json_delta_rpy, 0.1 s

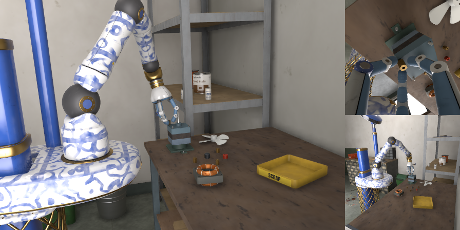R 390 284 119, 21 -21 -95, 47 -83 29, 22, tips 0 -19 146, 16 9 146, -16 9 147. Base. Camera 117 -959 420, 22 95 -21, 97 -24 -5

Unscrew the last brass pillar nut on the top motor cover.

{"arm": {"grip": 0.13, "thumb": {"thumb_x": 0.0, "thumb_y": 1.3, "thumb_z": -0.3}, "index": {"index_x": -2.1, "index_y": -1.0, "index_z": 0.0}, "middle": {"middle_x": 2.9, "middle_y": -0.9, "middle_z": 0.5}}}
